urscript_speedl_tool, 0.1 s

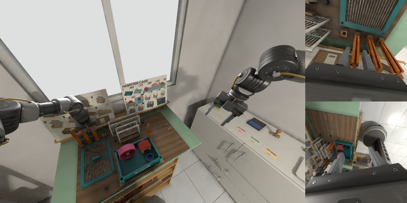R 301 376 342, -31 95 -2, 71 22 -67, 70. L -444 635 462, -10 98 18, -89 0 -46, 35. Base. Camera 1624, 0 63 78, 100 0 0

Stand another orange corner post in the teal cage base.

speedl(in_tool([0.000, 0.000, 0.000, 0.00, 0.00, 0.00]), a=5) # right
rq_move(93) # right
speedl(in_tool([-0.001, -0.003, -0.006, 0.00, 0.00, 0.00]), a=5) # left
rq_move(255) # left
set_base([0.000, 0.000, 0.00])
